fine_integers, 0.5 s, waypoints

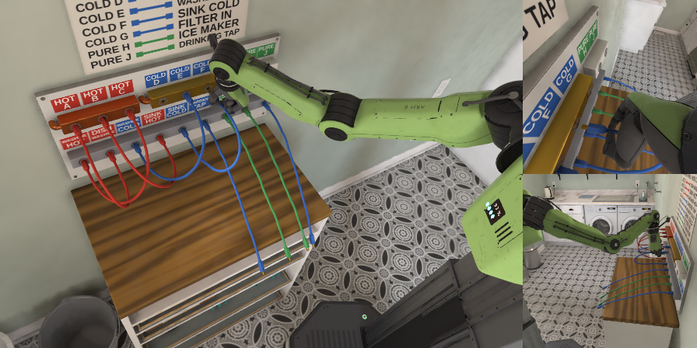R 595 -466 1143, 51 -11 -85, -83 -33 -45, 0, tips 17 37 106, 19 53 108, 7 45 63, -10 43 56. Base. Camera 595 311 1904, -12 -59 -80, -99 2 13
59528,-46624,114340,-22844,16720,-7301,0,1672,3742,10586,1894,5341,10752,675,4495,6257,-1016,4304,5586,0,0,0

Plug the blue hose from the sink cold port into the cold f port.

59787,-47072,114412,-22443,16958,-8106,0,2187,6114,8876,2485,3071,8906,674,4447,6295,-1014,4307,5580,3,0,-1
